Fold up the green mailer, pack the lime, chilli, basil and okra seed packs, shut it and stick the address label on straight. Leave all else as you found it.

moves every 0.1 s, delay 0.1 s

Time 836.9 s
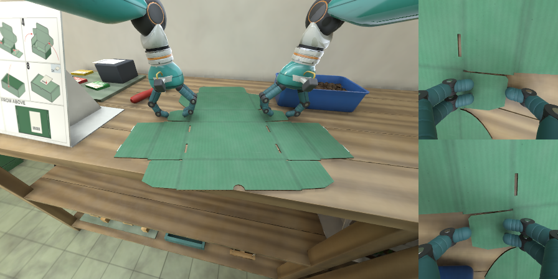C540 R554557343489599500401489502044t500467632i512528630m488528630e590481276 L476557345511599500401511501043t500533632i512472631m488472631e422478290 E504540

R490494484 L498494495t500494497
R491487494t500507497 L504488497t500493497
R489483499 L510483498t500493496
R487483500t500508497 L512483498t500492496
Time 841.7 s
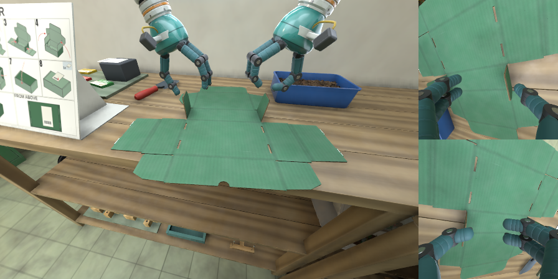C540 R534533333469595504408471475041t500471629i512528630m488528630e599475273 L489534345535593493415535541083t500550645i512450646m488450646e420474290 E504540

R488503471507485492500 L515500495505518503500
R488502471506485492500 L515502495505517503500
R489503471506484492500 L515504496505517503500
R490503472506484493500 L514503497505517503500
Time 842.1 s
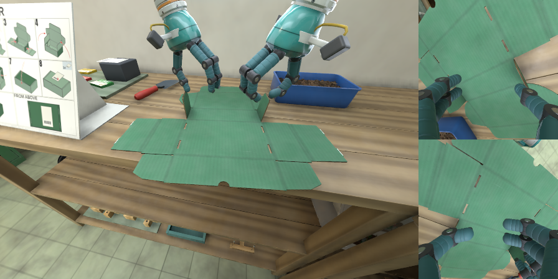C540 R529534321479597508414486452041t500471629i512528630m488528630e602473272 L495534342530595492428528564084t500551645i512450647m488450647e427472292 E504540

R490503471507484492500 L514503496505518503500
R490503472507485492500 L514504496505518503500
R489503472506485492500 L514505496504518502500
R490503472506485492500 L513507496504517502500
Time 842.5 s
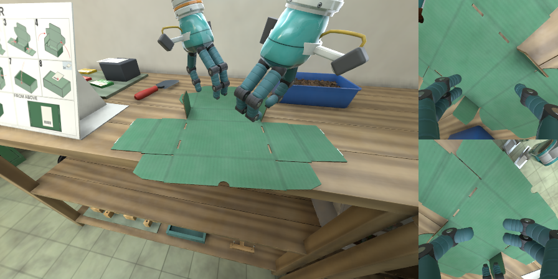C540 R525535308488598515427501432041t500471629i512528630m488528630e602471272 L501535341523597492447519583084t500551645i512450647m488450647e434472293 E504540

R491503473507484492500 L512509496505517503500
R491503472507484492500 L510511496506518503500
R490504473506485492500 L508513496505518502500e509501500
R491507475506485492500 L505516496505517503500
